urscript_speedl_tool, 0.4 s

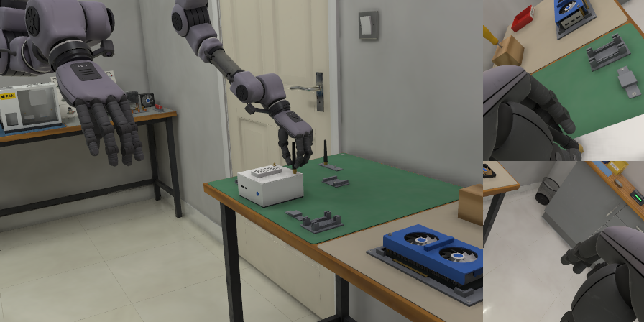R -210 172 754, 0 100 0, 68 0 -74, 96, tips 15 -12 123, 26 105 124, 5 106 125, -16 106 122, -40 102 103. L 118 373 1333, -1 100 -1, -69 0 72, 16, tips 15 -31 124, 22 -62 125, 5 -62 125, -11 -40 66, -27 -38 60. Base. Camera 475, -2 26 96, 100 7 0

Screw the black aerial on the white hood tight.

speedl(in_tool([0.000, 0.000, 0.000, 0.00, 0.00, 0.00]), a=5) # right
rq_move(0) # right
set_thumb([0.000, 0.000, 0.000]) # right
set_index([0.000, 0.000, 0.000]) # right
set_middle([0.000, 0.000, 0.000]) # right
set_ring([0.000, 0.000, 0.000]) # right
set_little([0.000, 0.000, 0.000]) # right
speedl(in_tool([0.002, -0.001, -0.002, 0.01, 0.00, -0.97]), a=5) # left
rq_move(212) # left
set_thumb([0.000, 0.000, 0.000]) # left
set_index([0.000, 0.000, 0.000]) # left
set_middle([0.000, 0.000, 0.000]) # left
set_ring([0.000, 0.000, 0.000]) # left
set_little([0.000, 0.000, 0.000]) # left
set_base([0.000, 0.000, 0.000])
